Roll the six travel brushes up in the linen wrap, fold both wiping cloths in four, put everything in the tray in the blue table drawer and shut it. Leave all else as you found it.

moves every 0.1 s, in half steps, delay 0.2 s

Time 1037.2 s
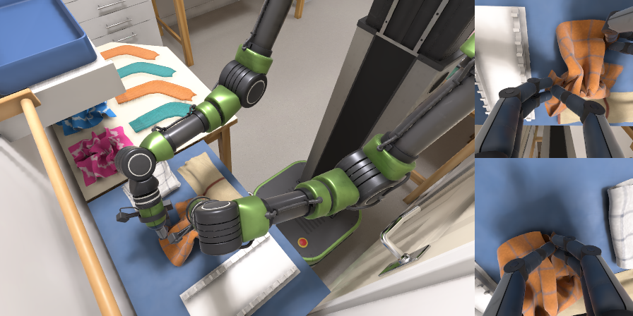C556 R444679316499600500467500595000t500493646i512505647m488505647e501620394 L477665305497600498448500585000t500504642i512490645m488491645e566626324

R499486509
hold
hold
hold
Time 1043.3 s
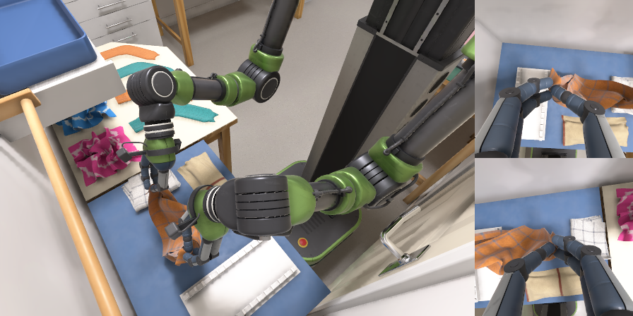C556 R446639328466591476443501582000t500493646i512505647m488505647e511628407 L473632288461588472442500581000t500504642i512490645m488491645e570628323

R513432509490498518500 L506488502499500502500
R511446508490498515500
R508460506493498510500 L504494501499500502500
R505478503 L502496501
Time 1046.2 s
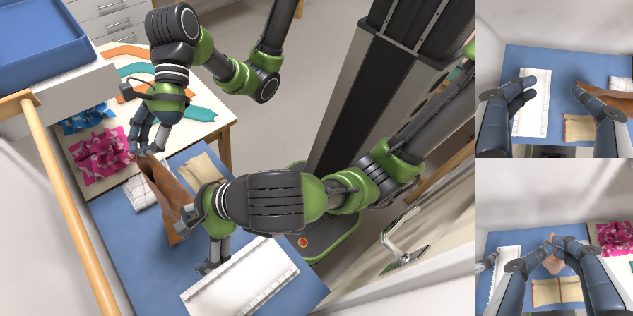C556 R448606330446574461442500581000t500494646i512505647m488505647e511628406 L476628287459587472442499581053t500535646i512466646m488466646e571628323

R503456502494500508500 L526490491510500507500
R502456501494500508500 L529488491510500507500
R502456501494500508500 L529488491510500507500
R503456502494500508500 L527490492510500507500
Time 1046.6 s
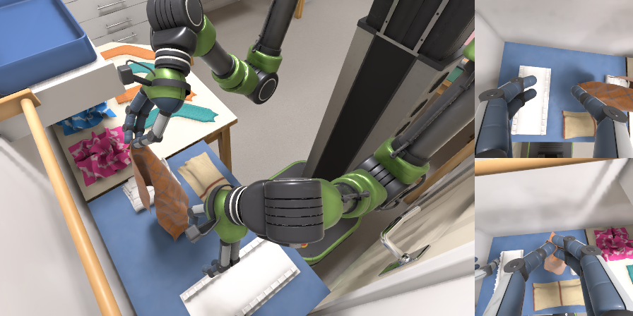C556 R448598330442570458442500581000t500494646i512505647m488505647e510627404 L480626286455586476442492581053t500535646i512466646m488466646e574629323

R503460502495500507500 L525490493510500507500
R502468504497500505500 L520492492508500506500
R500476503497500505500 L515494496
hold
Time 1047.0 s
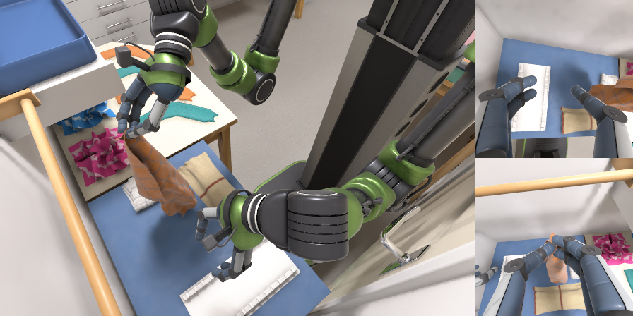C556 R448590330439566456442500581000t500494646i512505647m488505647e507626402 L484625285451585482443485580053t500535646i512466646m488466646e578630323

hold
R502498501 L502498501
hold
hold
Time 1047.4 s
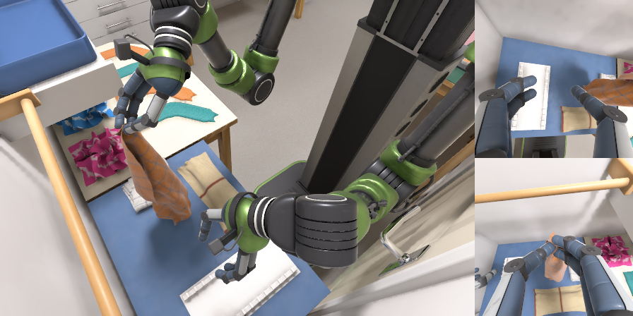C556 R448588330438564455442500581000t500494646i512505647m488505647e507625401 L485624284451585483443483580053t500535646i512466646m488466646e579630322

hold
hold
hold
hold
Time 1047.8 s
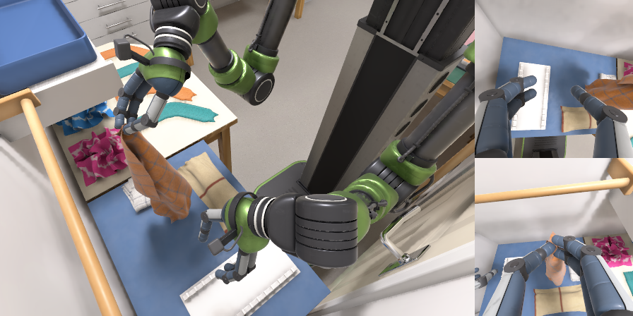C556 R448588330438564455442500581000t500494646i512505647m488505647e507625401 L485624284451585483443483580053t500535646i512466646m488466646e579630322

hold
L502498501502500501500
hold
hold
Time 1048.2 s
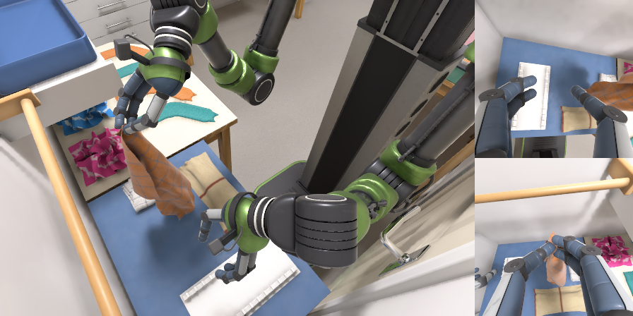C556 R448588330438564455442500581000t500494646i512505647m488505647e507625401 L485624284451585483443483580053t500535646i512466646m488466646e579630322

hold
hold
hold
hold
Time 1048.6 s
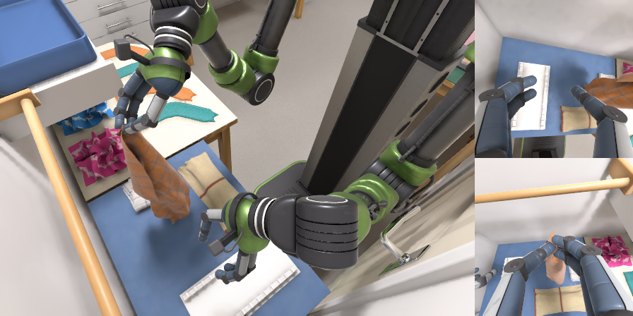C556 R448588330438564455442500581000t500494646i512505647m488505647e507625401 L485624284450585483443482580053t500535646i512466646m488466646e579630322

hold
hold
hold
hold
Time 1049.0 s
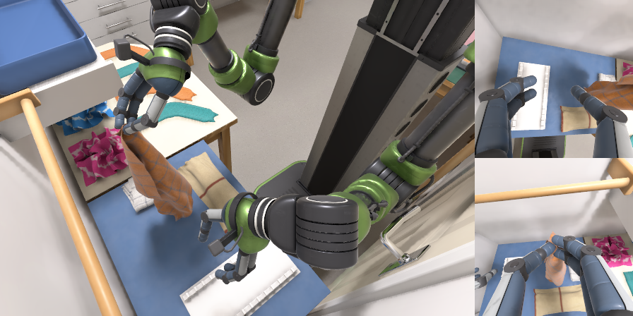C556 R448588330438564455442500581000t500494646i512505647m488505647e507625401 L485624284450585483443482580053t500535646i512466646m488466646e579630322

hold
hold
hold
hold
